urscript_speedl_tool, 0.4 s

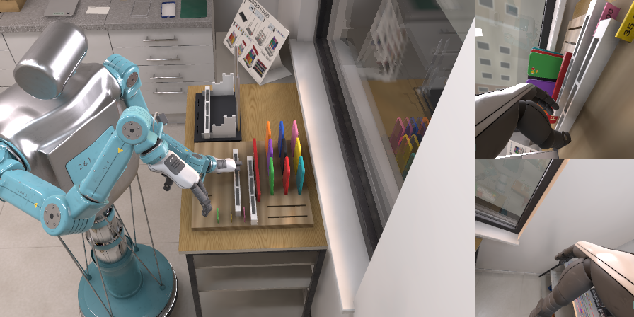R -123 859 646, 0 100 0, 84 0 -54, 96, tips 15 -12 123, 21 106 124, 4 106 125. L -45 1372 1171, 5 81 58, -99 13 -10, 48, tips 15 -15 124, 21 -78 126, 4 -78 125. Base. Camera 1466, 0 75 67, 100 0 0

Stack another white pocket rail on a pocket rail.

speedl(in_tool([0.000, 0.000, 0.000, 0.00, 0.00, 0.00]), a=5) # right
rq_move(0) # right
set_thumb([0.000, 0.000, 0.000]) # right
set_index([0.000, 0.000, 0.000]) # right
set_middle([0.000, 0.000, 0.000]) # right
speedl(in_tool([0.100, -0.050, -0.022, 0.21, -0.03, 0.26]), a=5) # left
rq_move(127) # left
set_thumb([0.000, 0.000, 0.000]) # left
set_index([0.000, 0.000, 0.000]) # left
set_middle([0.000, 0.000, 0.000]) # left
set_base([0.000, 0.000, 0.000])
